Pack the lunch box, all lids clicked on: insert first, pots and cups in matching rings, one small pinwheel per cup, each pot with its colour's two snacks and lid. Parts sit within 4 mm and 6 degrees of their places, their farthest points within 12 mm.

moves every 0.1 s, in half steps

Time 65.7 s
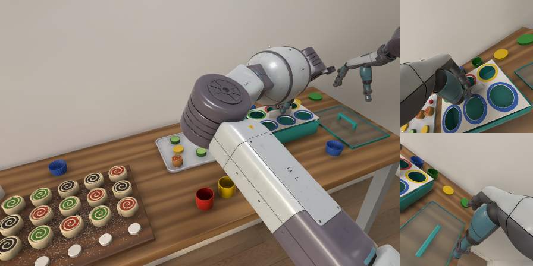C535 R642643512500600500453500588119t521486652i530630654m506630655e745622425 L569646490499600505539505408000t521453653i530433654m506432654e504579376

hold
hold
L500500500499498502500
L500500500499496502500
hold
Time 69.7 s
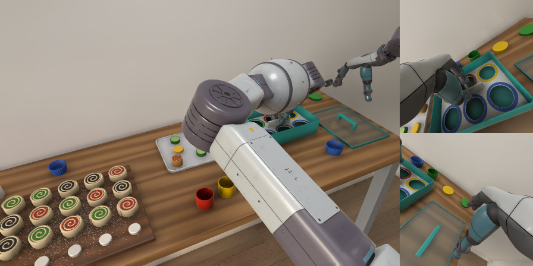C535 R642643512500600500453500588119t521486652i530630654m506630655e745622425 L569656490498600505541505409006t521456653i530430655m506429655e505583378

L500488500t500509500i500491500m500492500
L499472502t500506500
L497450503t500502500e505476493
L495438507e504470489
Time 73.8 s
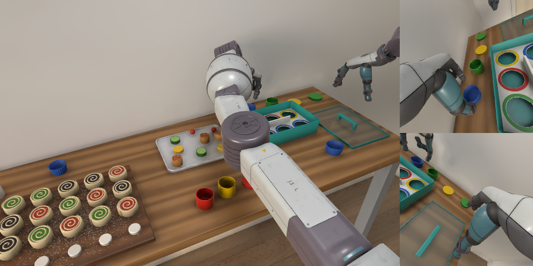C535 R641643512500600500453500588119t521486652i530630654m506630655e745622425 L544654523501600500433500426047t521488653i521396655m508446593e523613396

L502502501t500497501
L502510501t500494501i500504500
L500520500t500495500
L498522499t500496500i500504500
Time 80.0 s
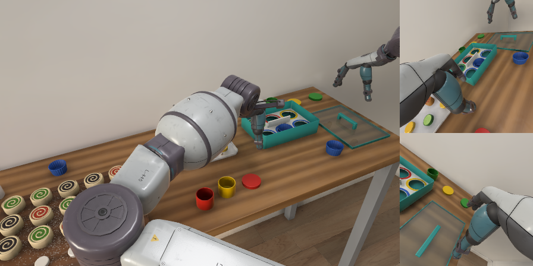C535 R642643512499600500453500588119t521486652i530630654m506630655e745622425 L539643441519598502483505402043t522486654i522398655m509446592e458601321

L418502404495456485500e467518369
L417502406497458486500e476514363
L419506406497460486500
L424514410496464488500
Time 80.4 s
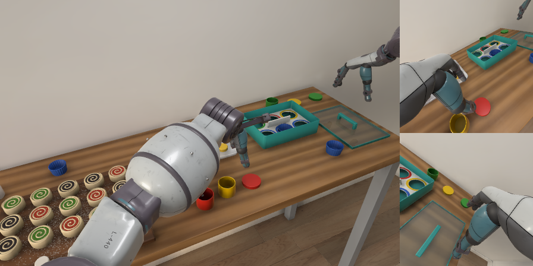C535 R642643512500600500453500588119t521486652i530630654m506630655e745622425 L523643421529595508515504401043t522486654i522398655m509446592e453605291

L433526422495468490500
L454534447496480494500
L475536474496492499500
L492524493
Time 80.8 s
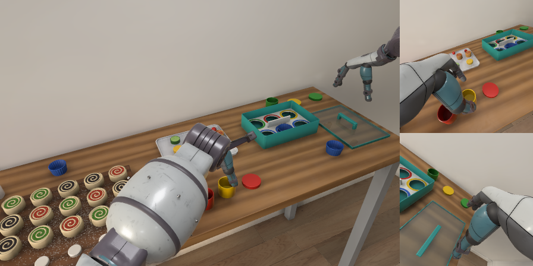C535 R641643511500600500453500588119t521486652i530630654m506630655e745622425 L513648409533594512531501405043t522486654i522398655m509446592e452612274

L498510499
hold
hold
L500514500t500497500i500501500e501494498
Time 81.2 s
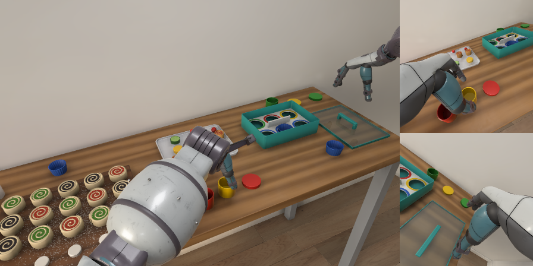C535 R642643512500600500453500588119t521486652i530630654m506630655e745622425 L512651409532594511531500405043t522486654i522398655m509446593e452612274

L499528502t500494500i500504500
L499532502
L500528500t500495500i500505500
L498520499t500496500i500505500
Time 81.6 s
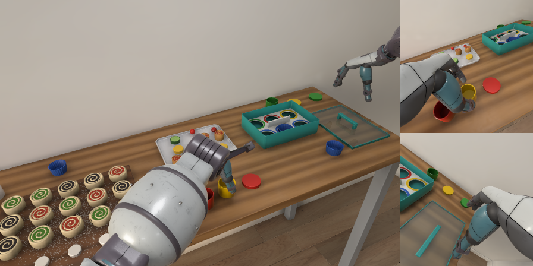C535 R642643512500600500453500588119t521486652i530630654m506630655e745622425 L512656409532594510531500405036t522480654i522402655m509446593e452613274

L500516500t500496500i500506500
L500510500t500496500i501506500
Lt500496500i501506500
Lt500499499i500503499
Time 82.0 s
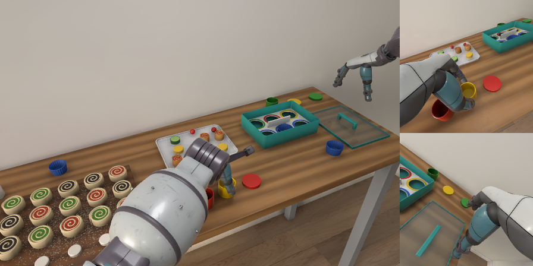C535 R642643512500600500453500588119t521486652i530630654m506630655e745622425 L512659409532594511531500405030t522477654i522408655m509446592e452613274

Lt500496499i500505499m500500498
Lm500500496
hold
L500498500m500500496
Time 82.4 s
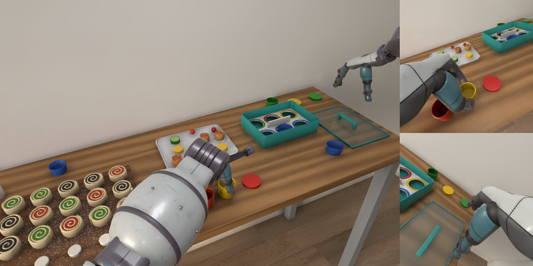C535 R642643512500600500453500588119t521486652i530630654m506630655e745622425 L512659409532594510531500405029t521477653i522409655m509446589e452613274

L500480500
L501456503m500500497
L508426514500498500500
L519410528500496500500e501458543
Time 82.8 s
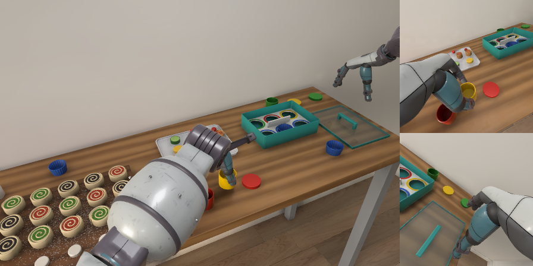C535 R641643511500600500453500588119t521486652i530630654m506630655e745622425 L513648411532594511532500405029t521477653i522409655m509446586e452611275

L543420558500488500500
L564446586498478499500
L577476603498472499500e516452649
L580492608500470500500m500499499e529448653
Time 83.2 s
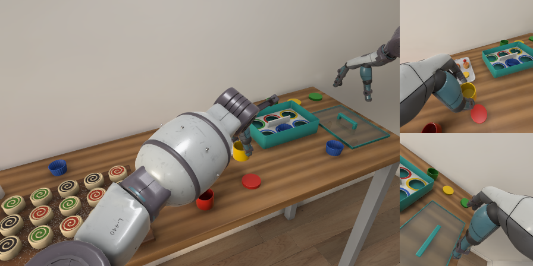C535 R642643512500600500453500588119t521486652i530630654m506630655e745622425 L526638429531594515546499411029t521477653i522409655m509446585e454600299

L580500608501470503500e540456658
L580500608501468503500e551460657
L580502606502468501500e565462654
L581502609502468501500e575468649
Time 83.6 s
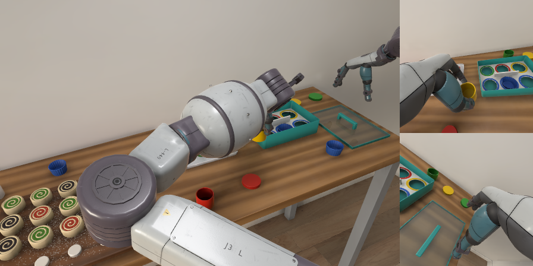C535 R642643512500600500453500588119t521486652i530630654m506630655e745622425 L543637452527594521565499424030t521477653i522409655m509445584e464591331

L581502609502468501500e585474644
L581502609501468503500e596472638
L580502608501470503500e605478630
L580500608501470503500e615484623
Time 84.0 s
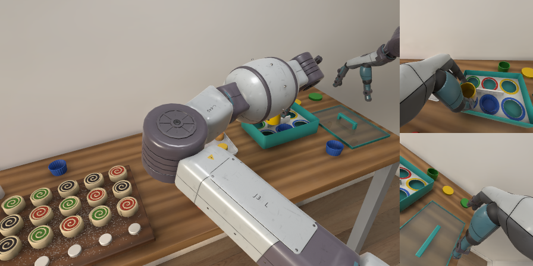C535 R642643512500600500453500588119t521486652i530630654m506630655e745622425 L557637472522594526579499438030t521477653i522409655m509445584e484586360

L579504610502468501500e624490616
L579504610502468501500e631498608
L578506606502472501500e631510597
L571512596503478503500e623516582
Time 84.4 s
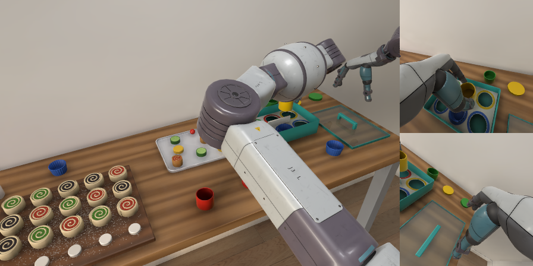C535 R642643512500600500453500588119t521486652i530630654m506630655e745622425 L576638497515594530591499458030t521477653i522409655m509445584e511586383

L552518572504486501500e594516558
L532522546
L511514521502498501500
L500508506
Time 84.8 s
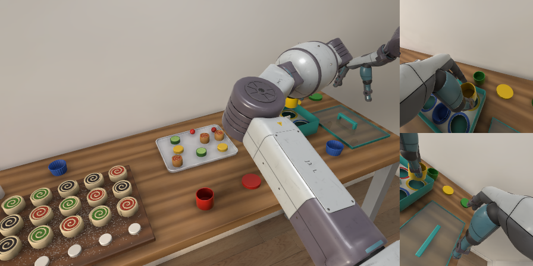C535 R642643512500600500453500588119t521486652i530630654m506630655e745622425 L582641506513594531593500463030t521477653i522409655m509445584e525589392

hold
hold
L500516500
L500532500
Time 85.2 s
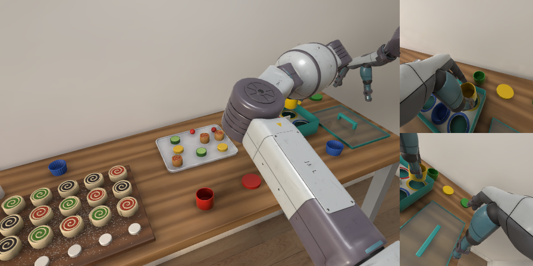C535 R642643512500600500453500588119t521486652i530630654m506630655e745622425 L582643506513594531593500463030t521477653i522409655m509445584e525589392

L498544499
L497544501503500499500e496518505
L500542500e497514503
L501536498500500500500
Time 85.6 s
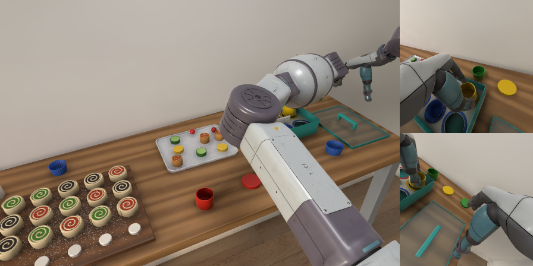C535 R642643512500600500453500588119t521486652i530630654m506630655e745622425 L582653506513594532593500463030t521477653i522409655m509445584e524593393

L501530498
L500522500
L499512502
L500504500
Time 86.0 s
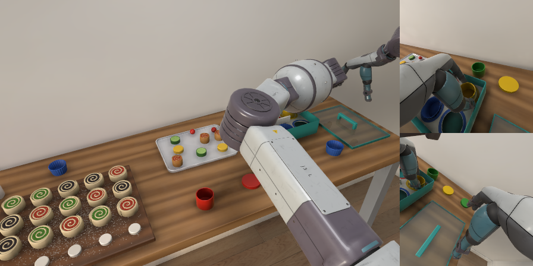C535 R642643512500600500453500588119t521486652i530630654m506630655e745622425 L582656506513594532593500463030t521477653i522409655m509445584e524596393

hold
hold
Lt501495500
Ri499500500m500492500
Ri496500500m500468494
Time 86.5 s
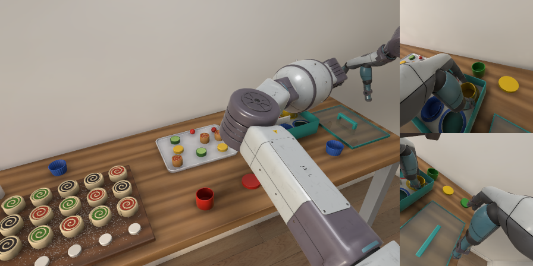C535 R642643512500600500453500588119t521486652i530630654m506630655e745622425 L582656506513594532593500463030t522477653i522409655m509445584e524596393

Ri493500499m501438471
Ri493500499m502436445
Rm502461452
Rm502487473
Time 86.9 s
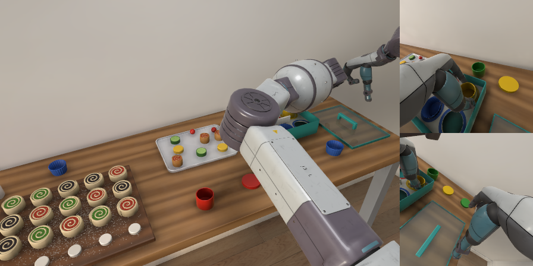C535 R642643512500600500453500588087t521486652i522629653m508557605e745622425 L582656506513594532593500463029t522476654i522409655m509445584e524596393

Rm501497491
Rm501499493
hold
Rm500500497
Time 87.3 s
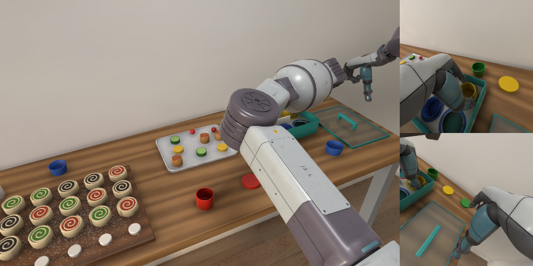C535 R642643512500600500453500588086t521486652i522629653m509555594e745622425 L582656506513594532593500463029t522476654i522409655m509445584e524596393

Rt500501500i500493502 Lt500497499
Rt500504501i500489502 Lt500499500i500502500
Rt500507501i500486501 L501502503t500501500i500499500
Rt500510501i500488500 L501504503
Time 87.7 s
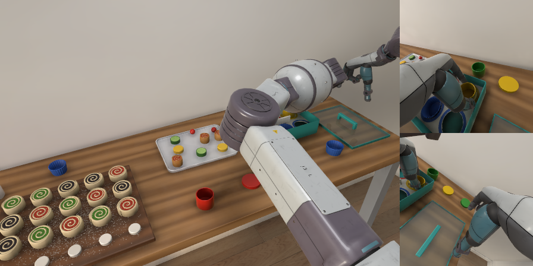C535 R642643512500600500453500588076t522490653i522618655m509555593e745622425 L582657506513594532593500463031t522478654i522408655m509445584e524596393

Rt500511501i500490500 L500504500i500499500
Rt500511500i500490500 L501504498t500501500i500499500
Rt500511500i500494500 Lt500503500i500497500
Rt500511500i500494500 L500488500t500506500i500494500m500500502
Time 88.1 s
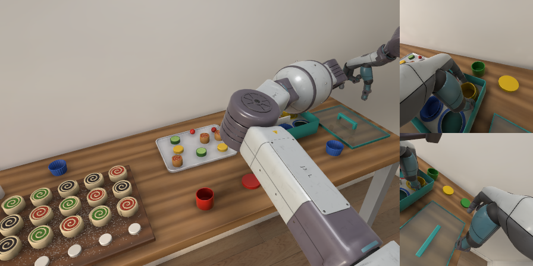C535 R642643512500600500453500588058t522502653i522606654m509555593e745622425 L582657506513594532593500463032t521478654i522407655m509445584e524597393

Rt500506500i500499500 L498470499t500504500i500495500m500501505
Rt500502500i500494500m500500498 L487450484m500501506e483468483
Rt500499500i500499500m500500499 L471440464500502500500m500500505e462460471
Rt500502500i500499500 L447446436497508503500m500500503e429458450
